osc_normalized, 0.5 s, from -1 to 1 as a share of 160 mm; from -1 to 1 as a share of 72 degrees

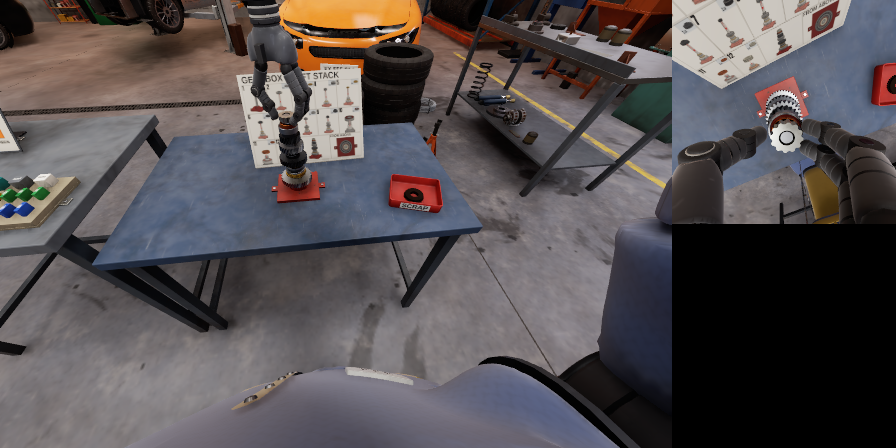R 734 89 255, -2 -3 -100, -41 -91 4, 43, tips 0 -34 176, 15 32 178, -15 32 178. Base. Camera 132 -7 525, 63 -4 -77, -6 -100 0

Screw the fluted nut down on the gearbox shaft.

[-0.023, 0.001, 0.001, 0.003, -0.001, 0.794, 0.48, 0.000, 0.017, 0.000, 0.000, -0.022, 0.000, 0.000, -0.017, 0.000, 0.000, 0.000, 0.000]
